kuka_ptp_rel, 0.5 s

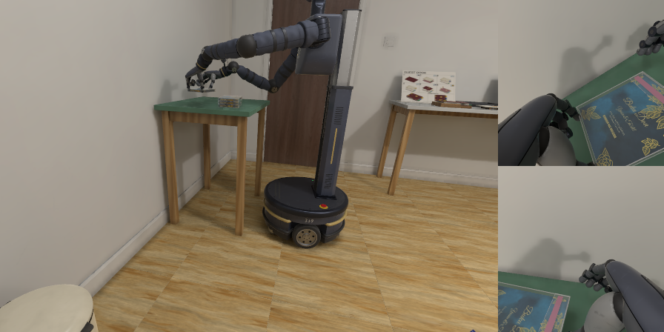R joints 32 17 -28 94 4 -56 62, 691 -123 881, 45 38 -81, 88 -36 32, 78, tips 15 1 124, 21 93 125, 4 94 125, -12 94 121, -27 94 108. L joints 75 23 -81 71 58 -51 46, 692 48 867, -1 -20 -98, -98 21 -3, 44, tips 12 -7 124, 14 -88 125, 6 -44 75, -10 -40 66, -21 -39 60. Torso joints 650. Base. Camera 249 1516 956, 8 -94 -34, -99 -9 4

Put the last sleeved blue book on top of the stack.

R: PTP_REL {A1 -6.71, A2 3.43, A3 -0.79, A4 14.55, A5 2.96, A6 -4.90, A7 -1.53}
R: GRIP(78.3)
R: SET_thumb({thumb_x 0.3, thumb_y -1.0, thumb_z -0.1})
L: PTP_REL {A1 -2.01, A2 11.80, A3 -0.75, A4 26.16, A5 -11.75, A6 -9.28, A7 21.15}
L: GRIP(40.7)
L: SET_thumb({thumb_x -2.5, thumb_y -1.0, thumb_z 0.2})
L: SET_index({index_x 0.9, index_y 1.3, index_z 0.3})
SET_torso({t1 -2.2})
